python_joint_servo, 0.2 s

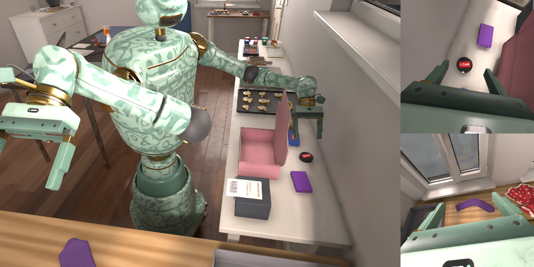R joints 99 7 48 132 79 118 -99, 262 -621 431, 31 -81 -50, -93 -37 2, 110. L joints 61 37 -44 76 -121 81 -66, 632 200 95, 30 -58 -76, -89 -45 0, 82. Torso joints 285. Base. Camera 644 -722 713, -39 70 -59, 88 48 -1
right.servo_j([1.724, 0.122, 0.846, 2.312, 1.370, 2.057, -1.733])
right.gripper.move(0.110)
left.servo_j([1.070, 0.647, -0.769, 1.326, -2.111, 1.421, -1.148])
left.gripper.move(0.082)
torso.move(0.285)
base.move(0.000, 0.000, 0.000)

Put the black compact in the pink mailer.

right.servo_j([1.726, 0.121, 0.845, 2.313, 1.369, 2.057, -1.734])
left.servo_j([1.078, 0.581, -0.804, 1.228, -2.115, 1.393, -1.201])
